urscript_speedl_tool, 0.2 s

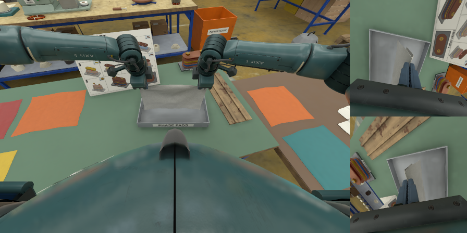R 109 394 438, 1 94 34, 1 34 -94, 2. L -129 395 439, 0 94 34, 0 -34 94, 2. Base. Head 0 55. Camera 1420, 0 82 57, 100 0 0

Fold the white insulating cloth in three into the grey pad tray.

speedl(in_tool([0.000, -0.047, 0.059, 0.03, 0.00, 0.00]), a=5) # right
rq_move(248) # right
speedl(in_tool([-0.004, 0.046, 0.060, -0.04, 0.00, 0.00]), a=5) # left
rq_move(248) # left
set_base([0.000, 0.000, 0.00])
set_head([0.00, 0.00])
